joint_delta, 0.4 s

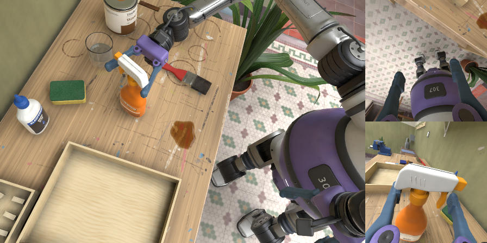R joints 89 92 -102 99 6 19 -102, 553 -484 165, 89 43 -17, 43 -90 0, 100. L joints 107 11 -78 98 -71 102 -89, 377 -9 243, 0 0 -100, 0 -100 0, 100. Torso joints 223. Camera 694 -155 751, -34 -26 -91, -86 47 19

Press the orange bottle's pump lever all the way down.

R499494502498500494501460
